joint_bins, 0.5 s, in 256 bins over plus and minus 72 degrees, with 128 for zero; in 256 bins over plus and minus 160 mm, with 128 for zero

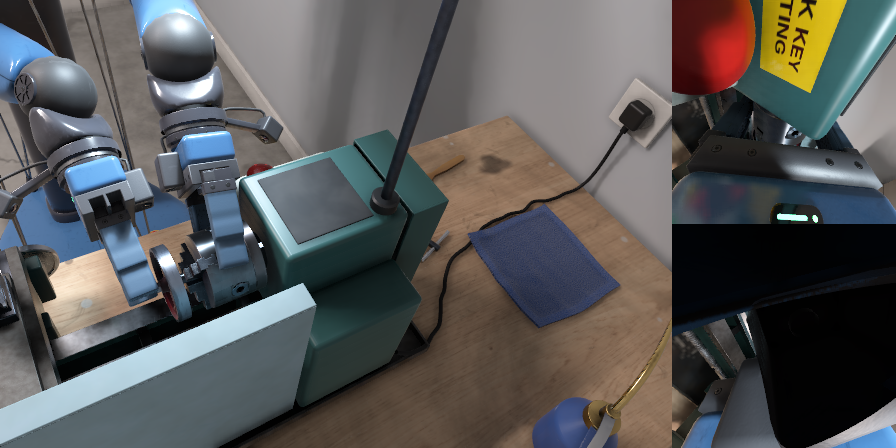R joints -24 24 73 -36 -36 -50, 744 -9 198, 92 3 -38, 38 0 92, 22. L joints -12 23 81 -3 -49 -81, 744 77 199, 82 -14 -56, 57 0 82, 81. Torso joints 818. Camera 1053 -46 682, -48 41 -78, 50 85 14

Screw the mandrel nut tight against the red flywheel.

127 126 121 92 142 163 60 128 128 128 128 128 128 195 128
